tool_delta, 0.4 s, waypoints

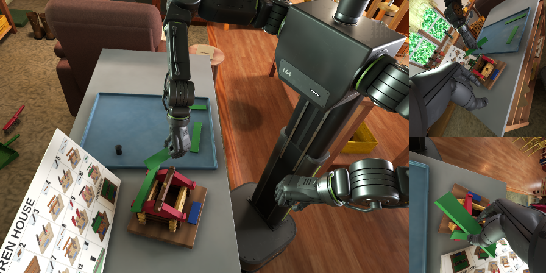R -35 645 542, -50 86 9, 64 44 -63, 18, tips 12 18 105, 12 59 106, 6 37 56, -8 35 50, -18 34 45. L 250 535 319, -2 100 -3, 85 1 -53, 17, tips 12 -18 104, 12 -60 105, 6 -36 62, -8 -34 55, -18 -33 50. Base. Camera 861, 8 72 69, 99 -11 0

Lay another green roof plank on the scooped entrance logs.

R474590502497487461485t501511498i502490498m500500498r500500498l500501498 L500500500500500500499t500500500i500500500m500500499r500500499l500500500 B500500500
